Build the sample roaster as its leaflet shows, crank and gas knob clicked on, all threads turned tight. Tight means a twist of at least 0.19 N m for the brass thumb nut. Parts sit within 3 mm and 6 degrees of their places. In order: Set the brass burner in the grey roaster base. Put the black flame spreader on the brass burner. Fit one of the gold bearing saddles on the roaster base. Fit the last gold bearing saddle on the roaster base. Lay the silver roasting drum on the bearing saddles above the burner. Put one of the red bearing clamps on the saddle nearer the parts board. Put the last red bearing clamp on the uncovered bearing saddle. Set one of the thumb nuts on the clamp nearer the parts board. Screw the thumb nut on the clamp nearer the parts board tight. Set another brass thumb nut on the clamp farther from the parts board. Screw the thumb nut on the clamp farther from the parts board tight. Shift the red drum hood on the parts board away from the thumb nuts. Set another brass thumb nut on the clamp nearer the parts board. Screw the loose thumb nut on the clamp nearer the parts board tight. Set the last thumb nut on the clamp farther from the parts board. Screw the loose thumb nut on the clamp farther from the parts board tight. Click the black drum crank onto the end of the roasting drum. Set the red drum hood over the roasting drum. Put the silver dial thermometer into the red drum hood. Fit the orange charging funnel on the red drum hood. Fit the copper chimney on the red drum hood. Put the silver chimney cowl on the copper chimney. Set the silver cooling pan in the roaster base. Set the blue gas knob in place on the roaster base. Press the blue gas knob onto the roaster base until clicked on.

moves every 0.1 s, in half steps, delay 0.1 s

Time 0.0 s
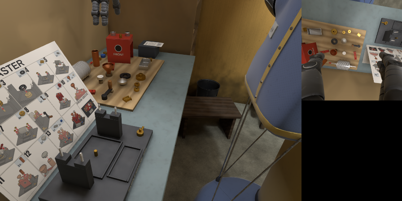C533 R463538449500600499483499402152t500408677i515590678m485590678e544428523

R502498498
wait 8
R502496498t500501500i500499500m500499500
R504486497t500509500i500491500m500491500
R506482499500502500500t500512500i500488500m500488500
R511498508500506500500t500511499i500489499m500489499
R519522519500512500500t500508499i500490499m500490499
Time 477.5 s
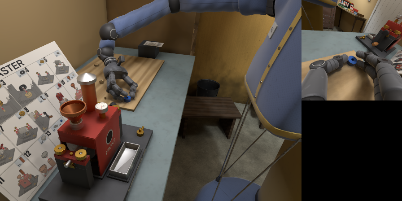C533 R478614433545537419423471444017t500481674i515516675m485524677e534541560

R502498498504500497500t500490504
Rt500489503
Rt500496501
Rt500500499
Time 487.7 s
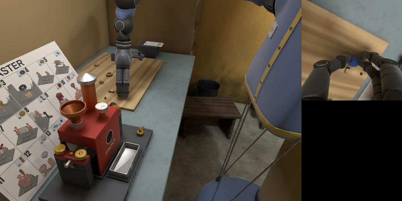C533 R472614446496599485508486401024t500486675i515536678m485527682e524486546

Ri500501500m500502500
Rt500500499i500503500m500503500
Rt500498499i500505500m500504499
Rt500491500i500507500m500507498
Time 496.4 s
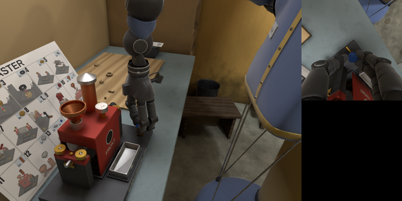C533 R494607378501600496554497416017t500480676i515520678m485519678e495475479

R502508498
R502506498
hold
R502498498
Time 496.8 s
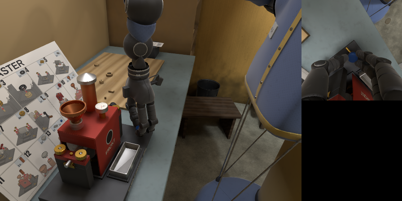C533 R494609378501600496554497416017t500480676i515520678m485519678e495477479

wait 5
Rt500520491i500482493m500484493
Rt500509497i500492498m500492498
Rt500499500i500501500m500501500
Rt500499500i500502500m500502500
Rt500498500i500503500m500503500
hold
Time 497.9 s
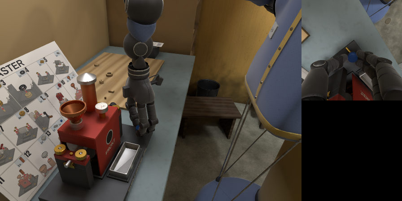C533 R494609378501600496554497416023t500477676i515523678m485522678e495477478

Rm500501500
hold
Ri500499500
R502496498
R502494500
R502488500
R502484500
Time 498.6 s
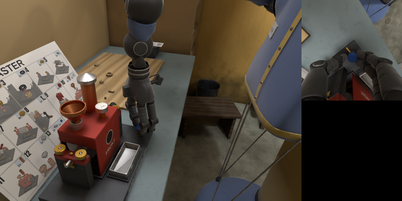C533 R494608378501600496554497416024t500476676i515523678m485522678e495476479

R504482497
R504484497
R502488498m500501500
Rt500499500
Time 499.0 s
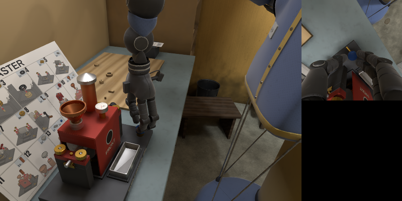C533 R494605378501600496554497416024t500476676i515523678m485523678e496474480

hold
Ri500501500
Rt500501500i500498500m500498500
Rt500505500i500495500m500495500
Rm500495500
Rt500505500i500495500m500495500
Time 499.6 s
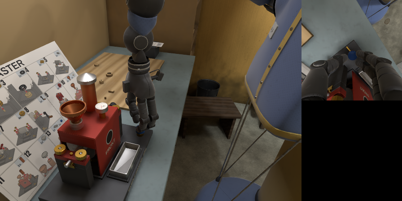C533 R494605378501600496554497416019t500478676i515520678m485520678e496474480

Ri500498500m500498500
Rt500511496i500491497m500491497
Rt500501500i500499500m500499500
Rt500510496i500491497m500491497
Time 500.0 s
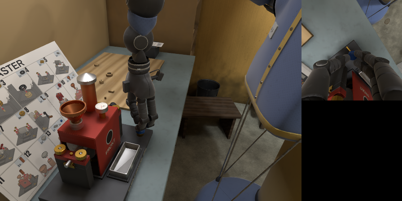C533 R494605378501600496554497416005t500487675i515514677m485514677e496474480

Rt500498501i500501500m500500501
Rt500497502i500502501m500502501
hold
hold
